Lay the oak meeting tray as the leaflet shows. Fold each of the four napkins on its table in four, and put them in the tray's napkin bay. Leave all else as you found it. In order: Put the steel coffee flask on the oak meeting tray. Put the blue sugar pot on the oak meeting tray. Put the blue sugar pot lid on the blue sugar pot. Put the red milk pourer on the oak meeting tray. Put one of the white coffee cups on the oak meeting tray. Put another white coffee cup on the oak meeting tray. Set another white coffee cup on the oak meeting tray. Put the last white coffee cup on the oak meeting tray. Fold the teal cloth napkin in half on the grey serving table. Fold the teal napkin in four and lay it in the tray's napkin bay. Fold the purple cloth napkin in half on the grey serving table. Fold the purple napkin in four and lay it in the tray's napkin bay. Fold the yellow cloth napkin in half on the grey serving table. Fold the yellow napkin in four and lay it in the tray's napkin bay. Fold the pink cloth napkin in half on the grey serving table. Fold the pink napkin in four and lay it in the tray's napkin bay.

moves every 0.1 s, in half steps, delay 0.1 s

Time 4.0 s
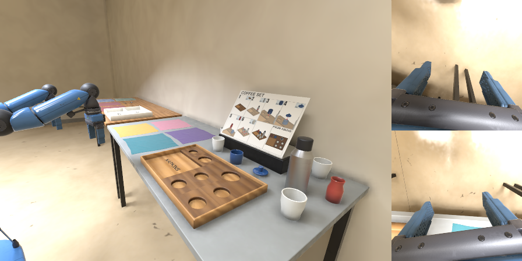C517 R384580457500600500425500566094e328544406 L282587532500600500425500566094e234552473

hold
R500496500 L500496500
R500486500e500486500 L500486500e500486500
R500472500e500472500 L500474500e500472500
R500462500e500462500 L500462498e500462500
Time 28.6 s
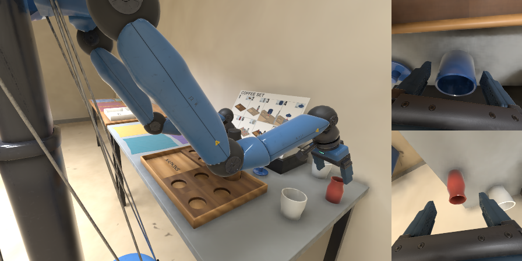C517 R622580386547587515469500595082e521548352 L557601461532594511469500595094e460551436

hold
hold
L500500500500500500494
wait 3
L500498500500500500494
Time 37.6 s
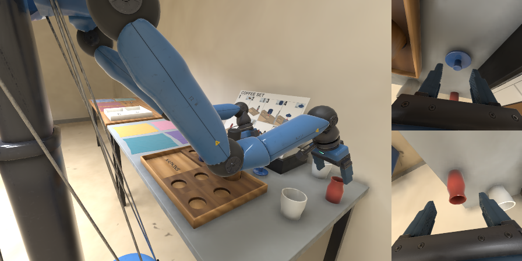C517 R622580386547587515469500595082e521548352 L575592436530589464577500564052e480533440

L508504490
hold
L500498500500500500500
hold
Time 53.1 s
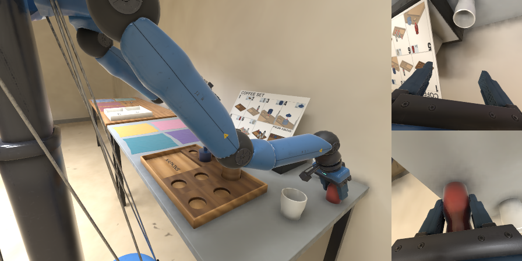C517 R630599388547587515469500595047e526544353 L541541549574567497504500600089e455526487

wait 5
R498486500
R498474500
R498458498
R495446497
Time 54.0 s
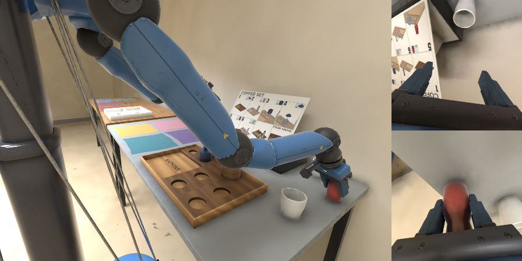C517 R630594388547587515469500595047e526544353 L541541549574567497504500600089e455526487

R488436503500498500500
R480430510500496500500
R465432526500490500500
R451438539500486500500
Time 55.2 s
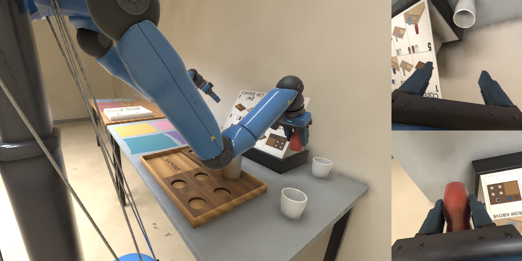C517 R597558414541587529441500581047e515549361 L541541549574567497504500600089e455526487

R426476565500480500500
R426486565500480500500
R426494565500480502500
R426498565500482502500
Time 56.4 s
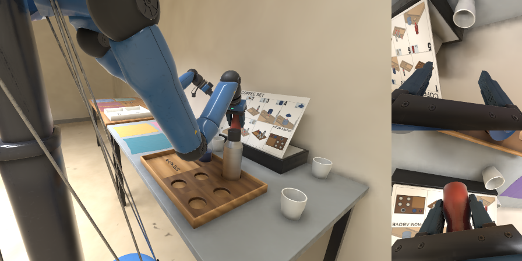C517 R549556456526587543414501551047e499550375 L541541549574567497504500600089e455526487

R421524552502482500500
R420530548502484500500
R419536542500484500500
R418540538500484500500
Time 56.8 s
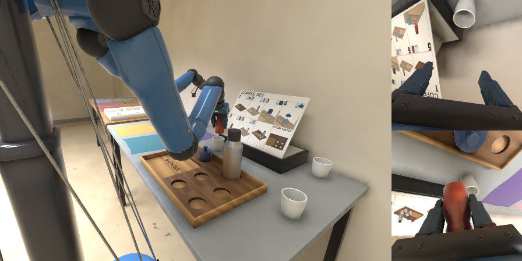C517 R530564469519587546407500538047e491552377 L541541549574567497504500600089e455526487

R420542538500484500500
R422542537500484502500
R424542535500486502500
R429540530500488500500
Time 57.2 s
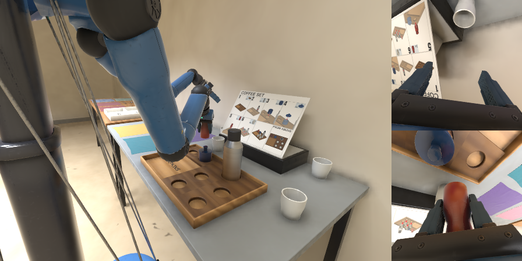C517 R512573477513587548404500527047e484553378 L541541549574567497504500600089e455526487

R443536522500490500500
R461534517502492500500
R477534509
R485534505500498500500
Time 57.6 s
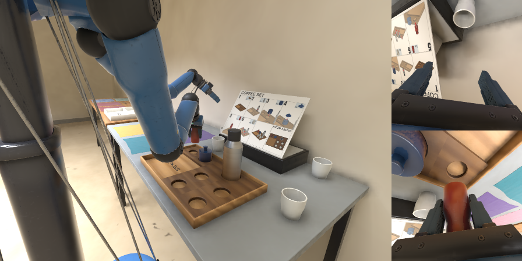C517 R503581481511587549402500521047e481553378 L541541549574567497504500600089e455526487

R490534502
R494534501
R496530501
R496524499
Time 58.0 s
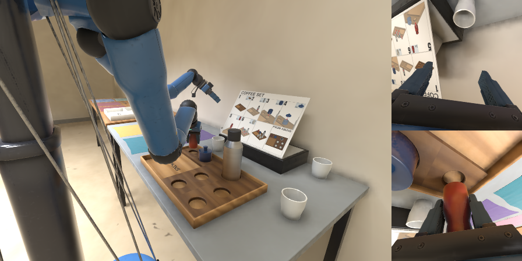C517 R501589482511587549402500521047e480554376 L541541549574567497504500600089e455526487

R498512498
hold
hold
R502506498
R503512497
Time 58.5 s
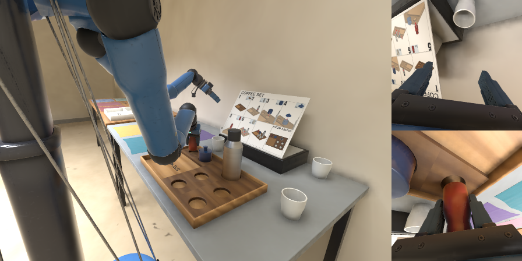C517 R501591482511587549402500521047e480554376 L541541549574567497504500600089e455526487

R503514497
R502512500
R500512500
R500512498
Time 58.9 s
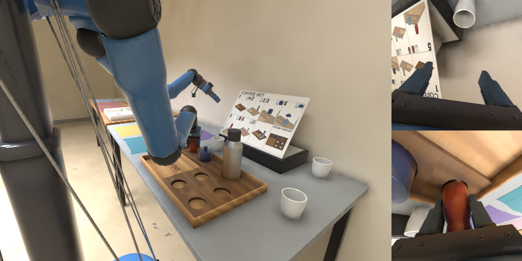C517 R501595481511587549402500521047e480555375 L541541549574567497504500600089e455526487

R500510498
R500510500
hold
hold
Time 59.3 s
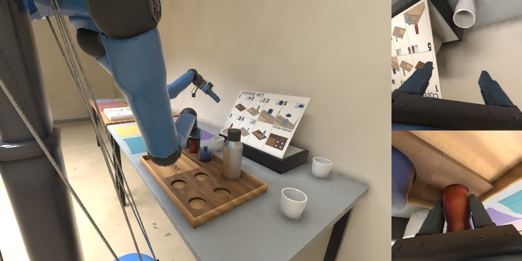C517 R501597481511587549402500521047e480555375 L541541549574567497504500600089e455526487

hold
R500500498500500500515
hold
hold
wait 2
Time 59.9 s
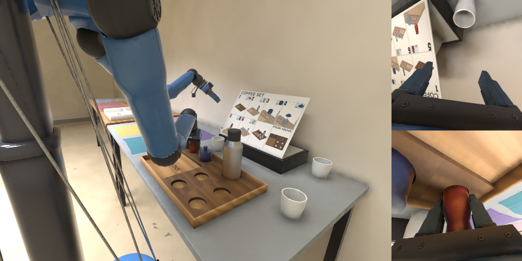C517 R501597481511587549402500521055e480555375 L541541549574567497504500600089e455526487

R500498500
hold
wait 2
R500488498
R499474494
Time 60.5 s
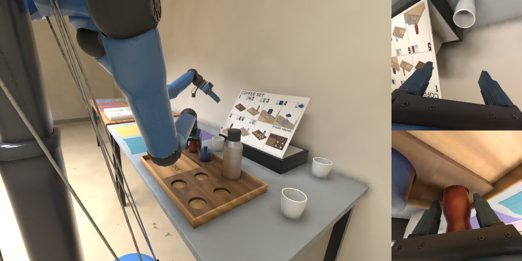C517 R501597481511587549402500521062e480555375 L541541549574567497504500600089e455526487

R498460492
R498448490
R501440487
R509438486500502500500
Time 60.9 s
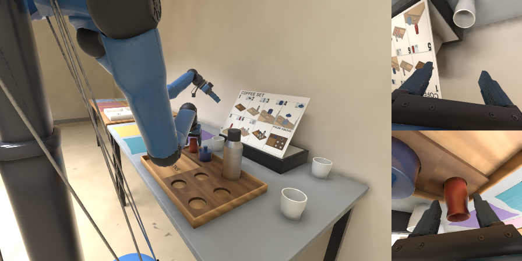C517 R501589480511587549402500521062e480555374 L541541549574567497504500600089e455526487

R523438483502504500500
R539440481502508500505
R557442480502512500500
R573442476502514500507
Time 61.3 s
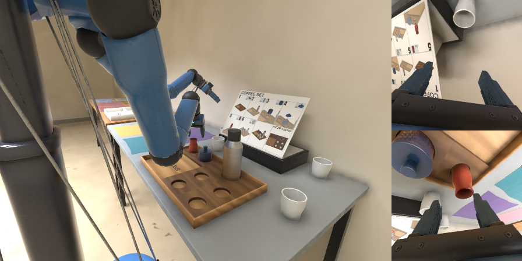C517 R508574475513586549403500526062e483554375 L541541549574567497504500600089e455526487

R579444475502514500500
R579444475502514500503
R580444475502514498500
R582448470502516498503
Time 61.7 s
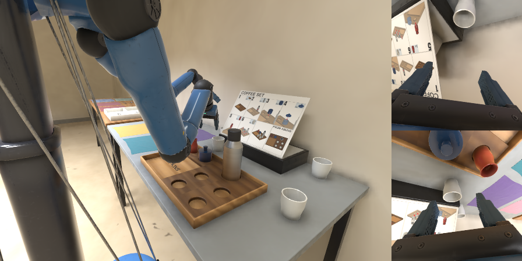C517 R523563471518585549406500535072e488552377 L541541549574567497504500600089e455526487

R581454466504516499500
R581458460503516497504
R582464454503518497500
R583470449503520497503
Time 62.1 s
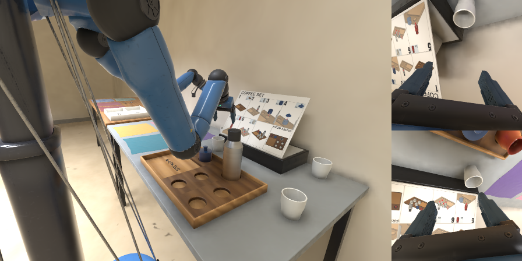C517 R541552463525584549411500545079e496550378 L541541549574567497504500600089e455526487

R582480446503520497500
R580484442503520495503
R579486438505520495500
R581488438505520495503
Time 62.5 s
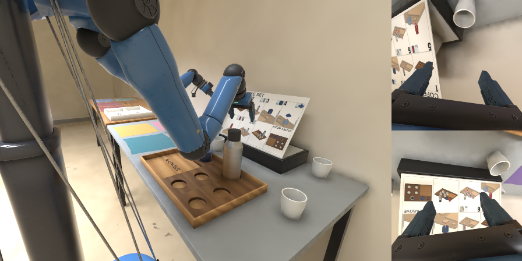C517 R559547451534582547419500558085e502550374 L541541549574567497504500600089e455526487

R581490438503520497500
R579488438503520497503
R581490440503520495500
R584492445503518495500
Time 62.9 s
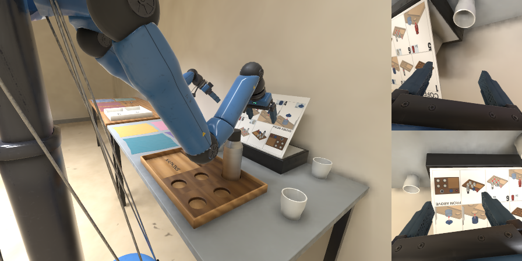C517 R577545437543579544428500570091e508550369 L541541549574567497504500600089e455526487

R588492453503518495500
R592492460503518495503
R594496470503518497500
R595498478503516497500
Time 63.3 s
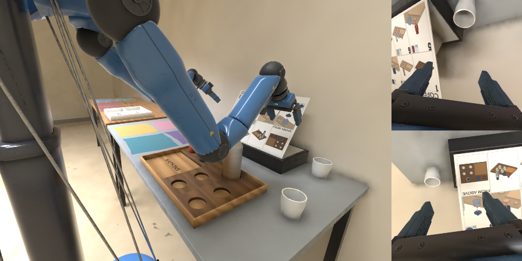C517 R599543426552577538440500580094e518545366 L541541549574567497504500600089e455526487

R595500486502514498500
R592502490502514498500
R578502493501512496500
R563500497501510496500
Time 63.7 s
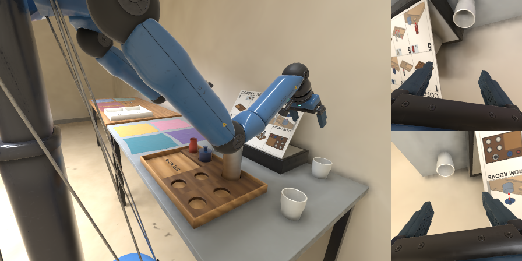C517 R620543422557575534449500586094e528538367 L541541549574567497504500600089e455526487

R545498499
R528500498500504500500
R512500499
hold
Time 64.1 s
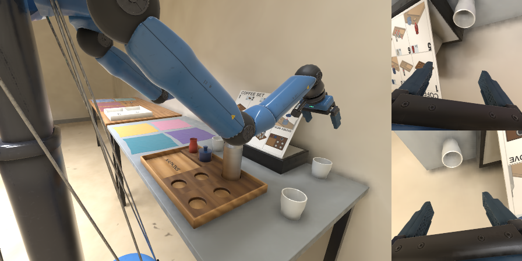C517 R629544422559575531453500588094e531534368 L541541549574567497504500600089e455526487

hold
hold
R500498500
R500502500 L500502500
R500510500e500514500 L500510500e500512500
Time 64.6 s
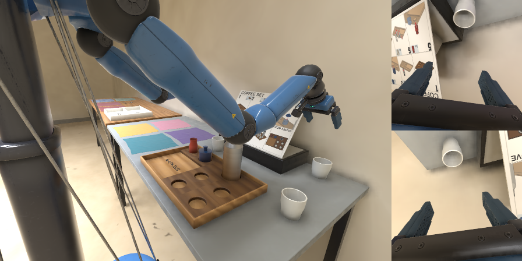C517 R629544422559575531453500588094e531534368 L541541549574567497504500600089e455526487

R500524500e500528500 L500524498e500526500
R500534500e500538500 L500536500e500538500
R500544500e498544498 L500544500e500542500
R500554500e495548497 L500554500e500546498
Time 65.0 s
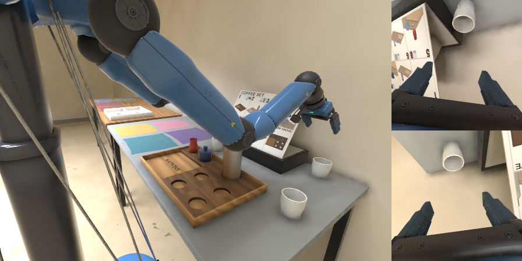C517 R629552422559575531453500588094e531542368 L541549549574567497504500600089e455533487

R500548500e498544498 L500548500e500544498
R500540500e500542500 L500540500e500542500
R498540498e500544500 L500540500e500542500
R498542498e498544500 L500542498e500542500
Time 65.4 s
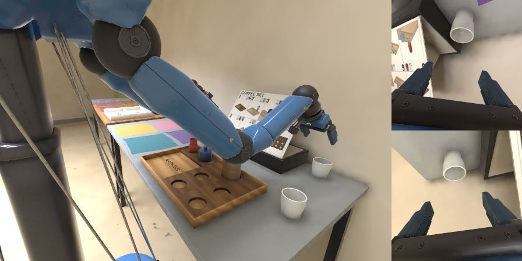C517 R629561422559575531453500588094e531549368 L541558549574567497504500600089e455541487

R500540500e500542500 L500540498e500542500
R500540500e500542500 L500538500e500542500
R500542500e500542500 L498540500e500542500
R500542500e500542500 L498542500e500542500
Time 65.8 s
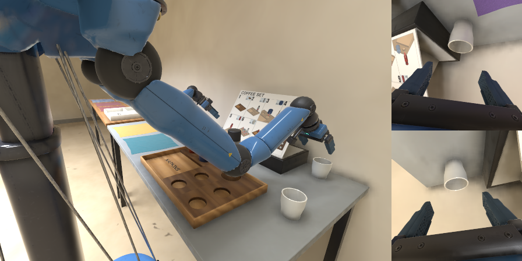C517 R629572422559575531453500588094e531561368 L541569549574567497504500600089e455553487

R500538500e500542500 L500540500e500542500
R500540500e500542500 L500540500e500542500
R500538500e500542500 L500538500e500540500
R500534498e500540500 L500534498e500540502
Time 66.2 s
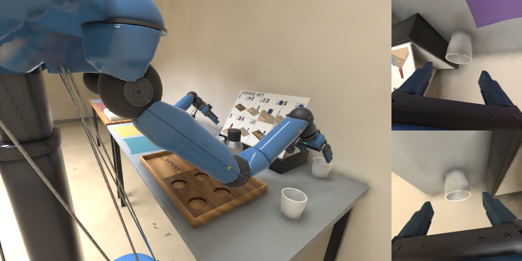C517 R629581422559575531453500588094e531570368 L541578549574567497504500600089e455562487

R500520498e502530502 L500522498e502530502
R500508500
hold
hold
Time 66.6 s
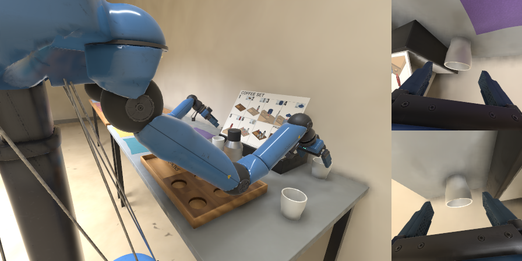C517 R629583422559574531453500588094e532574368 L541581549574567497504500600089e455566487

hold
hold
R507506503
R514512507
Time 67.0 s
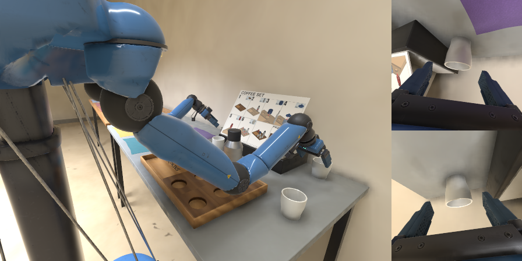C517 R630584422559575531453500588094e532574368 L541581549574567497504500600089e455566487

R523520513
R530526516
R532526518
R532526516
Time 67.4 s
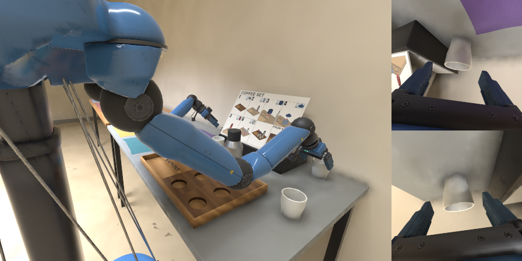C517 R636589426559575531453500588094e535569370 L541581549574567497504500600089e455566487

R530524516
R528522515
R521516512
R516512507
